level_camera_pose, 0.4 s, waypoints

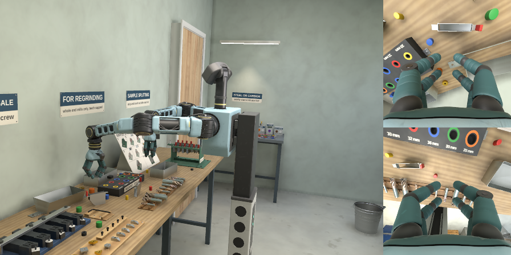R -219 425 1811, 0 100 0, 11 -1 99, 21, tips 18 -19 131, 19 19 131, -19 19 131, -19 -19 131. L -466 489 1570, 0 100 0, -74 0 -67, 22, tips 19 19 131, 19 -19 131, -19 -19 131, -19 19 131. Base. Camera 623, 1 14 99, 100 -5 0
R445606703500600500511499599021t500500500i500500500m500500500r500500500 L383622643500600500426500433022t500500500i500500500m500500500r500500500 B500500500

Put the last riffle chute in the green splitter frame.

R445606703500600500511500599022 Lt500501500i500499500 B501568500
